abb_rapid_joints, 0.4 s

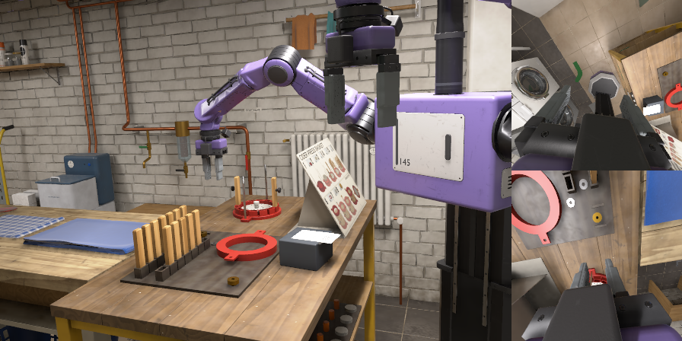R joints 134 19 -61 82 56 -74 -91, 368 -659 197, -1 0 -100, 60 -80 0, 32. L joints 149 22 40 70 4 -118 65, 537 210 436, 0 0 -100, 0 -100 0, 94. Torso joints 828. Base. Camera 1017 713 494, -50 -84 -19, -85 52 -6
T_ROB_R: MoveAbsJ [133.5,18.8,-60.6,82.0,56.2,-74.3,-90.8], vmax, fine, tool0;
T_ROB_R: g_MoveTo 31.9;
T_ROB_L: MoveAbsJ [149.2,22.2,39.9,70.0,4.0,-117.6,65.2], vmax, fine, tool0;
T_ROB_L: g_MoveTo 94.0;
Set_torso [827.8];
Set_base [0.0,0.0,0.0];

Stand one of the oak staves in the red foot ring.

T_ROB_R: MoveAbsJ [125.7,13.8,-51.4,71.5,58.8,-78.1,-75.0], vmax, fine, tool0;
T_ROB_L: MoveAbsJ [149.2,22.1,39.9,69.9,4.2,-117.8,65.2], vmax, fine, tool0;
Set_torso [827.0];
